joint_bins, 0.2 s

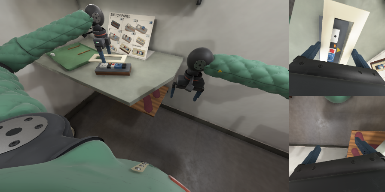R joints 85 34 -81 130 -88 97 -96, 531 -13 806, -2 -1 -100, -21 98 0, 110. L joints 69 82 -53 119 94 -106 -33, 592 517 897, 0 1 -100, 94 34 1, 99. Torso joints 438. Base. Camera 131 36 1196, 61 28 -74, 41 -91 0

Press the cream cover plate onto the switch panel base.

128 128 128 128 128 128 128 255 126 126 129 134 130 128 142 206 128 128 128 128
